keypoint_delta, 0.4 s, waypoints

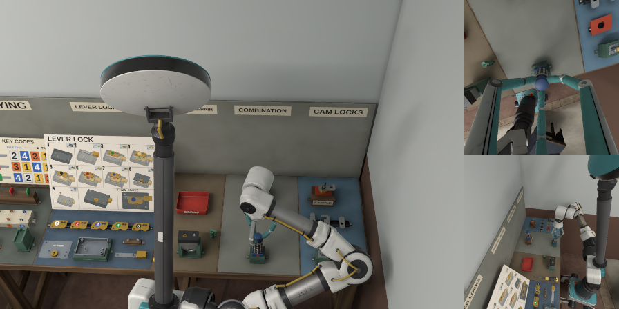R 39 1533 999, 0 100 0, 62 0 -79, 25, tips 0 -18 199, 16 10 199, -17 10 199. Base. Camera 1668, -2 74 67, 100 3 0

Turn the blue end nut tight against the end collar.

R501500500527501495471500505t500511497i486491495m514492495 B500500500
